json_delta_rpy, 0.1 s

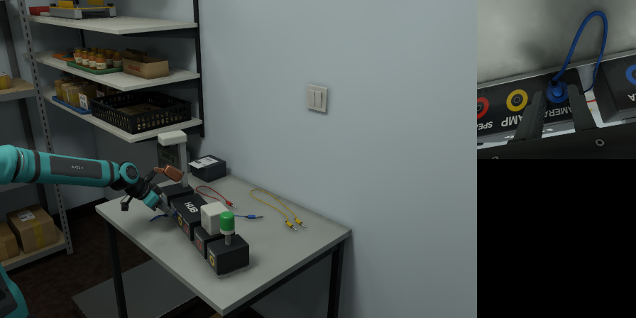R 603 -60 63, 59 -26 -76, 41 91 0, 30. Base. Camera -305 -1092 816, 73 57 -38, 61 -79 -2

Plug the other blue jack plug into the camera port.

{"arm": {"position": {"x": 2.3, "y": -8.0, "z": 16.9}, "rotation": {"roll": 0.3, "pitch": -0.1, "yaw": -1.6}}}
